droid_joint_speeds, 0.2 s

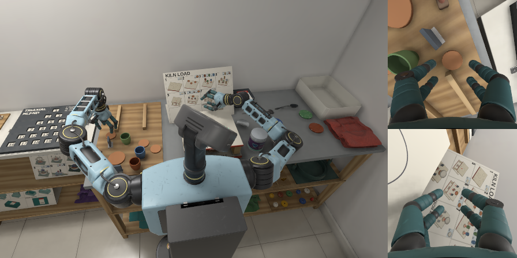R joints 62 56 -53 97 91 -43 -20, 628 -164 172, 61 64 -46, 28 37 89, 32, tips 19 -24 131, 19 25 131, -19 24 131, -19 -24 131. L joints 105 45 -114 58 -74 85 69, 584 388 82, 0 0 -100, 50 87 0, 58, tips 18 37 131, 19 -37 131, -19 -37 131, -19 37 131. Torso joints 638. Base. Camera -297 70 918, 69 -13 -72, -16 -99 2

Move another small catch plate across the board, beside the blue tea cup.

[0.00, 0.00, 0.00, -0.01, 0.00, 0.00, 0.00, 0.71, 0.000, 0.000, 0.000, 0.000, 0.000, 0.000, 0.000, 0.000, 0.000, 0.000, 0.000, 0.000, -0.24, -0.02, -0.01, -0.06, -0.02, -0.23, -0.04, 0.48, 0.000, 0.000, 0.000, 0.000, 0.000, 0.000, 0.000, 0.000, 0.000, 0.000, 0.000, 0.000, 0.000, 0.000, 0.000, 0.00]
